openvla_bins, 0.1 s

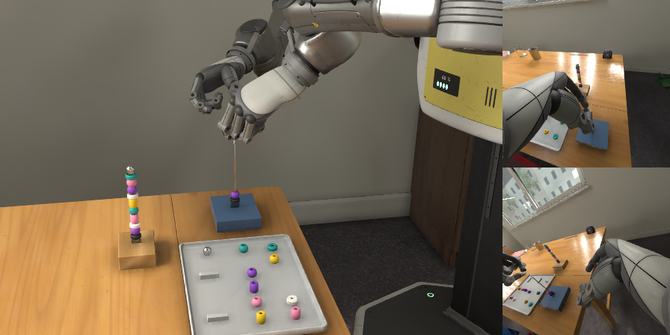R -63 -113 1386, 15 83 -53, -98 8 -16, 15, tips 16 29 122, 18 73 123, 7 47 80, -11 44 71. L -21 -57 1193, -29 64 71, 75 -31 58, 3, tips 17 -37 123, 19 -64 124, 7 -48 72, -11 -45 65. Base. Camera 617, 0 -91 -42

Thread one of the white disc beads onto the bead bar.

128 128 128 128 128 128 38 128 128 128 128 128 128 128 128 128 128 128 128 127 128 130 128 128 128 0 128 128 128 128 128 128 128 128 128 128 128 128 128 128 128
